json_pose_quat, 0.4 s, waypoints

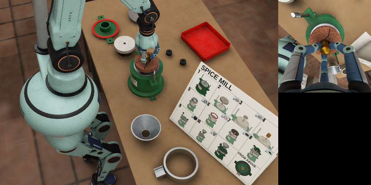R 294 -2 184, 0 0 -100, 43 -90 0, 20, tips 0 -18 146, 17 12 146, -14 7 146. Base. Camera -63 -894 1275, 20 54 -82, 94 -34 0
{"arm": {"position": [0.294, -0.002, 0.184], "rotation": [0.002, 0.975, 0.223, 0.001], "gripper": 0.020, "thumb": [0.000, -0.018, 0.146], "index": [0.017, 0.012, 0.146], "middle": [-0.014, 0.007, 0.146]}, "base": [0.000, 0.000, 0.000]}

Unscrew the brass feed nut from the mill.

{"arm": {"position": [0.294, -0.002, 0.185], "rotation": [0.002, 0.799, 0.601, 0.002], "gripper": 0.005, "thumb": [0.000, -0.002, 0.138], "index": [-0.005, -0.007, 0.130], "middle": [0.010, -0.001, 0.131]}}
